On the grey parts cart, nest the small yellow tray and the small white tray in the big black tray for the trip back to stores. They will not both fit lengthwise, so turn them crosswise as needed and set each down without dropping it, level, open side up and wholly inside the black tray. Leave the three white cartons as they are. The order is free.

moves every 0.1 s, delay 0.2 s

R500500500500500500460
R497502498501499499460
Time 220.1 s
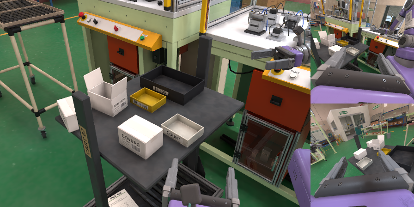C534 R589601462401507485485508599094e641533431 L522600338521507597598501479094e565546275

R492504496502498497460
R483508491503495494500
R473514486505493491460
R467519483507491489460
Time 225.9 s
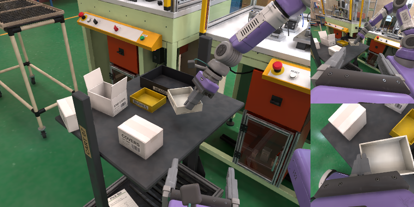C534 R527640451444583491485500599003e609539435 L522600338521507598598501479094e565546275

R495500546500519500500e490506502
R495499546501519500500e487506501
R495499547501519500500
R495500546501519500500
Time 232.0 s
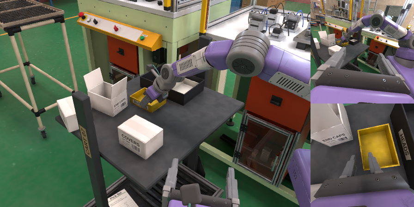C534 R487659481454580538564500577036e560574413 L522600338521507598598501479094e565546275

R500501500
hold
R500500500500500500464
hold
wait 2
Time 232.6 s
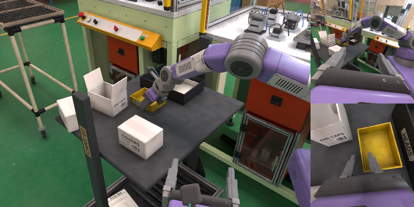C534 R487660481454580538564500577036e560575414 L522600338521507598598501479094e565546275

hold
hold
hold
hold
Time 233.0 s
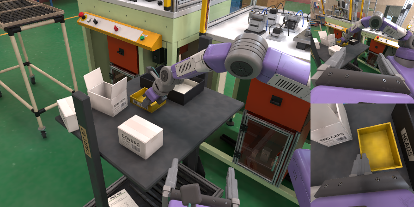C534 R487660481454580538564500577003e560575414 L522600338521507598598501479094e565546275

R500494500
R500486500
R500476500
R501470501
R503467506
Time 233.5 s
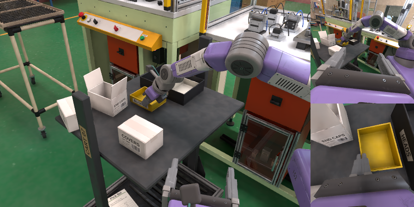C534 R487658481454580538564500577003e561574413 L522600338521507598598501479094e565546275

R506469513501500500500
R510475522
R514483531
R518492539
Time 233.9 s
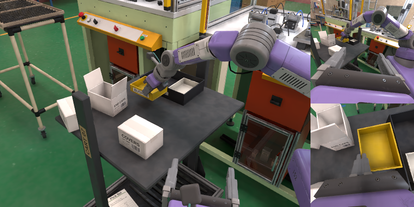C534 R488645484454580538564500577003e563567412 L522600338521507598598501479094e565546275

R520499543
R521501545
R521502544
R519503540
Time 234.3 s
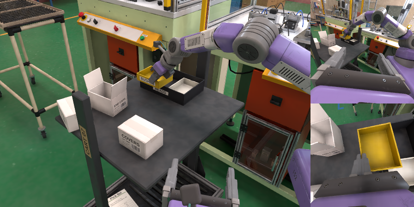C534 R497640502454580538564500577003e569569426 L522600338521507598598501479094e565546275

R516504535
R512502526
R508501516
R504500508
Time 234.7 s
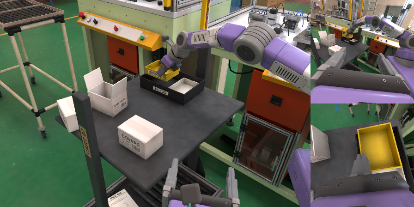C534 R504642519454580538564500577003e573577437 L522600338521507598598501479094e565546275

hold
hold
hold
R499503499
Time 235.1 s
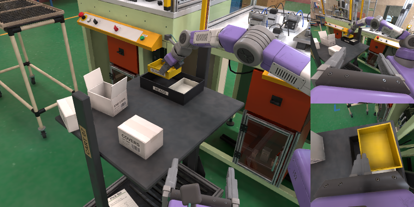C534 R506642522454580538564500577003e574578439 L522600338521507598598501479094e565546275

R499507499
R500514500
R500518500
R500521500
R500520500
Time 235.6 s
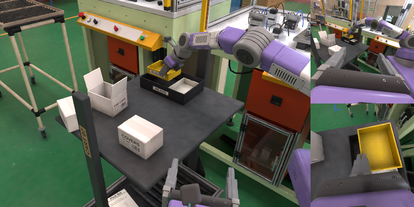C534 R506645522454580539564500577003e574580439 L522600338521507598598501479094e565546275

R500518500
R500516500
R500513500
R500510500
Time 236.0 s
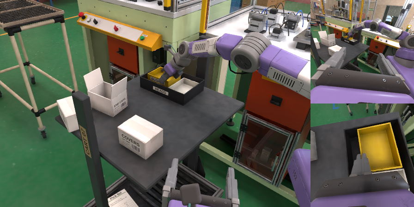C534 R506655522454580538564500577003e573585440 L522600338521507598598501479094e565546275

R500506500
R500504500500500500510
hold
hold
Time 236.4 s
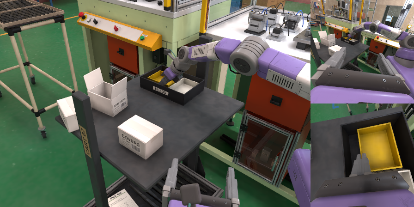C534 R506659522454580538564500577003e573587441 L522600338521507598598501479094e565546275

hold
hold
hold
hold
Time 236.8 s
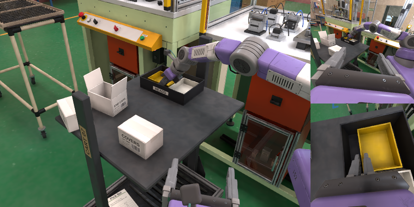C534 R506660522454580538564500577013e573588441 L522600338521507598598501479094e565546275

hold
R500493500
R500484500
R500470500
R502458499
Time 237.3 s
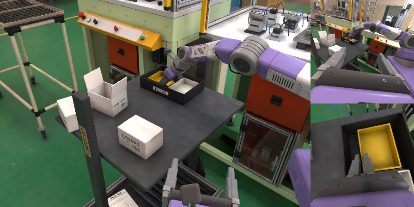C534 R506656522454580538564500577013e573585440 L522600338521507598598501479094e565546275

R507452494
R513454489
R516460486
R516470486
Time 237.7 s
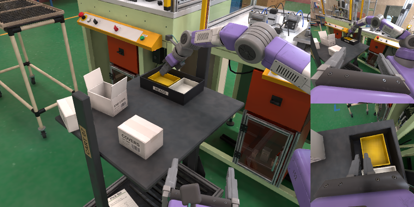C534 R508640520454580539564500577013e574575438 L522600338521507597598501479094e565546275

R512481490
R508489494
R504496497
hold
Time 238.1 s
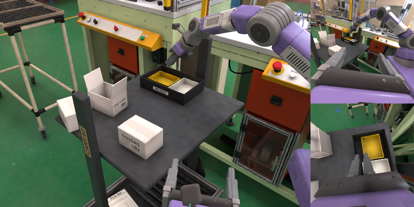C534 R514628515454580539564500577013e579560432 L522600338521507597598501479094e565546275

hold
hold
R500500500
hold
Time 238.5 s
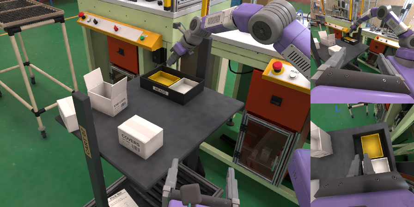C534 R514627514454580538564500577013e579558431 L522600338521507598598501479094e565546275

hold
hold
hold
hold
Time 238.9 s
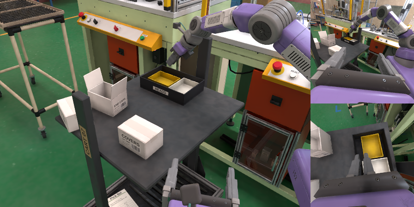C534 R514627514454580538564500577013e579558431 L522600338521507598598501479094e565546275

hold
hold
hold
hold
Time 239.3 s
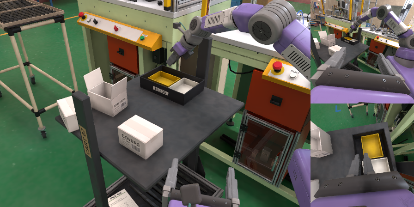C534 R514627514454580538564500577013e579558431 L522600338521507598598501479094e565546275

done
